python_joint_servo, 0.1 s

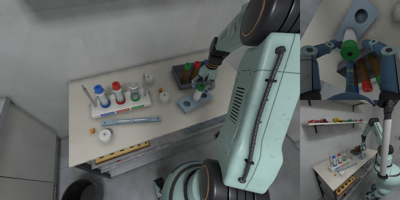R joints 31 30 102 4 43 -49, 420 -261 160, 0 0 -100, 97 26 0, 58, tips 0 -37 147, 32 19 146, -32 18 147. Torso joints 305. Base. Head -19 55. Camera 38 186 747, 54 -19 -82, -33 -95 0
arm.servo_j([0.549, 0.521, 1.788, 0.076, 0.751, -0.862])
arm.gripper.move(0.058)
arm.move_thumb(0.000, -0.037, 0.147)
arm.move_index(0.032, 0.019, 0.146)
arm.move_middle(-0.032, 0.018, 0.147)
torso.move(0.305)
base.move(0.000, 0.000, 0.000)
head.move(-0.333, 0.961)

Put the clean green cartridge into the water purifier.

arm.gripper.move(0.049)
arm.move_thumb(0.000, -0.032, 0.147)
arm.move_index(0.028, 0.017, 0.146)
arm.move_middle(-0.027, 0.015, 0.147)
